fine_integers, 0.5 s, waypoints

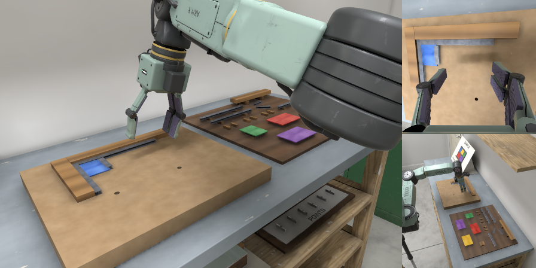R 679 328 91, 20 21 -96, 3 -98 -21, 82. Base. Camera 174 593 313, 73 -57 -39, -62 -78 -3
67929,32772,9102,-29128,-114,-2962,8181,0,0,0

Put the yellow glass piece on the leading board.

62408,13216,9105,-30026,-61,-4759,9247,-4,7,0
